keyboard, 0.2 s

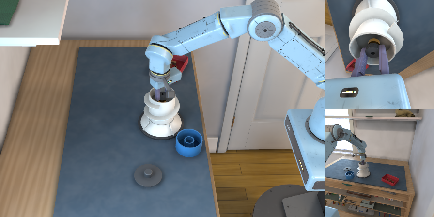R 25 1005 1119, 0 100 0, -82 0 -57, 27. Base. Camera 1158, 3 69 72, 100 -4 0

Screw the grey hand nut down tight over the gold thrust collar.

> a2 w5 e25 x27
